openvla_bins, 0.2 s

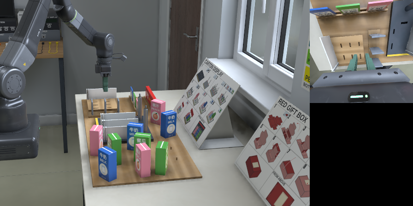R -232 -70 2034, -2 94 34, 20 34 -92, 24. Base. Camera 1575, 2 -94 -35

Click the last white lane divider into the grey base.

114 114 167 128 128 128 56 128 128 128
